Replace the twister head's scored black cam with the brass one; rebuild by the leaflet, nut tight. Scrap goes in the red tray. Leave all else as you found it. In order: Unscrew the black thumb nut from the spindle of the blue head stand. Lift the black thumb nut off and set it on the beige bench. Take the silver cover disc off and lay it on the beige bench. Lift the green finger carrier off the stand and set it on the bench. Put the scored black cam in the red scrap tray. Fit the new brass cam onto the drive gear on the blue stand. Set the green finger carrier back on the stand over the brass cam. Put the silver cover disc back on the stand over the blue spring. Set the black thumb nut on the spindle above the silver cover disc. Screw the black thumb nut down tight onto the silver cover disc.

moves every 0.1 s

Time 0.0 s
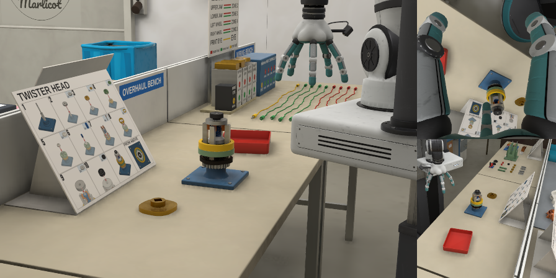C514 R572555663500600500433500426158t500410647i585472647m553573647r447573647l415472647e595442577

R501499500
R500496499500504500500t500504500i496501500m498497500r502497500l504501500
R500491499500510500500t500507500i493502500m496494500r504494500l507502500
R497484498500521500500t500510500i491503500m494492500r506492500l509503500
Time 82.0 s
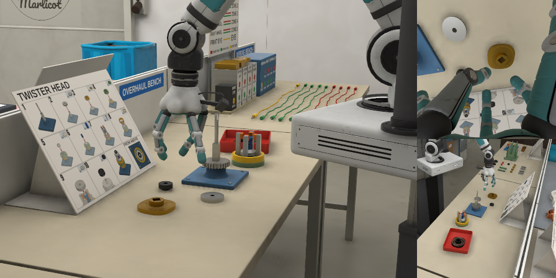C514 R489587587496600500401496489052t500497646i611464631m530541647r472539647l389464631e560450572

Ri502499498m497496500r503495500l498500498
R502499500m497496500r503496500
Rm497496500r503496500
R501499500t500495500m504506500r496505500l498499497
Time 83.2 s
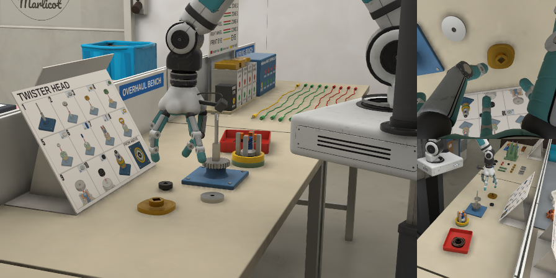C514 R489587587496600500401496488085t500490647i612464629m542557648r459557648l388464629e560450572

Rm503504500r497504500
Rm503504500r497504500
Rm503504500r497504500
Rm503504500r497504500
Rm503504500r497504500
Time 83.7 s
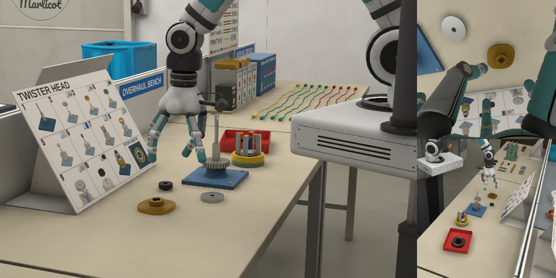C514 R489587587496600500401496488097t500490647i612464629m547565648r453564648l388464629e560450572

R500496499500499500500m503504500r497504500
R498493498500498500500m503504499r497504499
R497497497500497500500m503504499r497504499
R497506497500497500500r497504499
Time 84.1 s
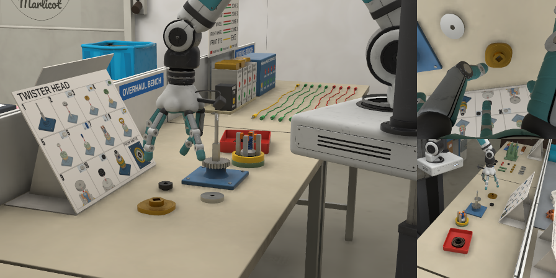C514 R488586586496600500401496485105t500490647i612464629m550569647r450569647l388464629e560450571

R497521498500495500500
R498534499500493500500m501501500
R499540499500492500500
R500540499500492501500
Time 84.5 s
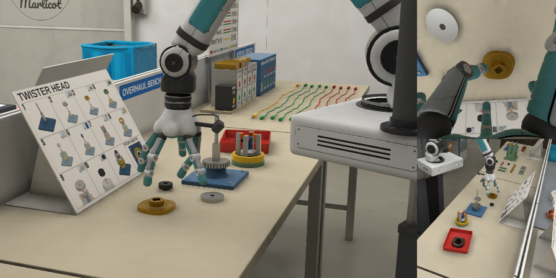C514 R486602586497600499403497475108t500490647i613464629m552571647r448572647l388464629e550456573

R501531499500494501500
R502519500500497501500
R502509500500498501500
hold
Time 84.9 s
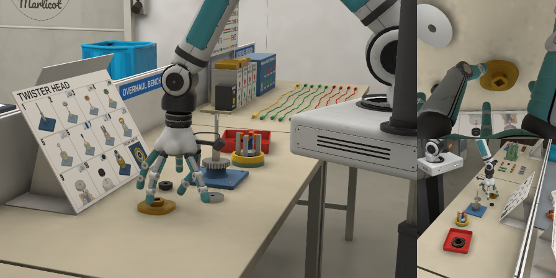C514 R486610586496600499405496470108t500490647i613464629m552571647r448572647l388464629e543461575

R502499500500500500500
hold
R501499500t500501500r500499500l499499500
R501503500t500505500m498497500r503496500
R501508500
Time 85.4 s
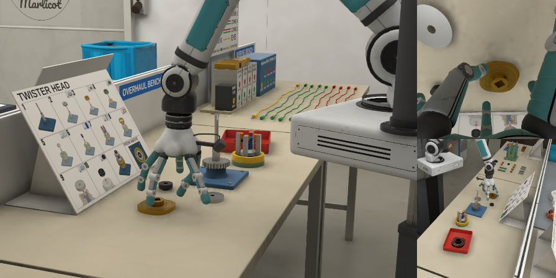C514 R487611586496600499405496470103t500493647i613464629m551569647r450569647l386463628e543462575

R501512500t500504500m498497500r503497500
R501514500m498497500r503497500
R501513500m498497500r502496500
R501509501m498497500r502496500
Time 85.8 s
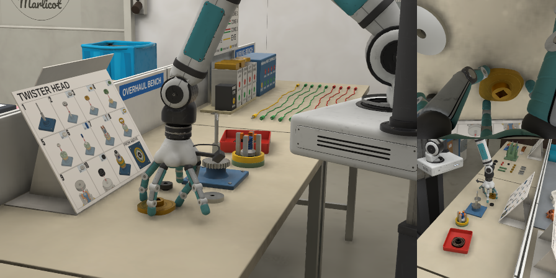C514 R486616586497600499405496470095t500496647i613464629m548566647r453565647l387463629e539465576

R501505500m498497500r502497500
Rr503497500
R500504500t500498501m498498499r500501500
Rm498498499
Rm500501500
Rt500505497i499500502m496495501r505493501l501501501
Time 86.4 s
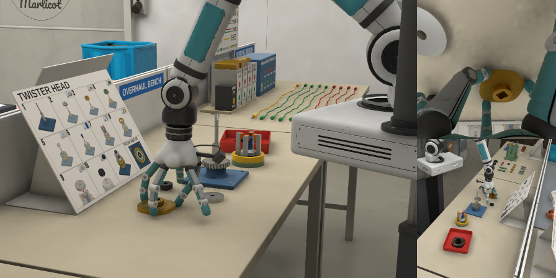C514 R487617586497600499405497470090t500498645i613464629m546563646r453564647l387463629e539466576

Rt500513492i496501504m491488503r511485502l504501504
Rt500519486i494502505m485480502r515479502l507502506
Ri492503507r515481502
Ri493502505r516481501l506502505
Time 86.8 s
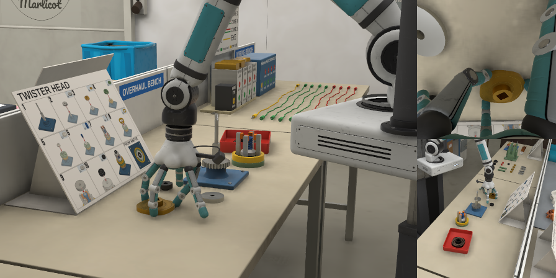C514 R486617586496600499405496470086t500501644i605466636m545561647r454561647l393465634e538466576

Rt500516488i496501503l506502505
Rm485482501r516482501l506502505
R501501500500500499500l506502504
R501498500t500515489i501500499m485483501l503501502
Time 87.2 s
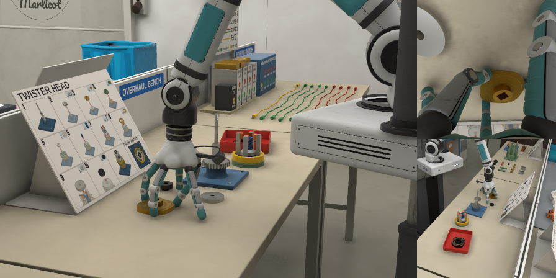C514 R486617586496600499405496470086t500501643i599468641m545560647r454561647l398467639e538466576

R501493500
R501483500500502500500i501500499r517483501l503501502
R502474501500503500500
R503462502500505500500
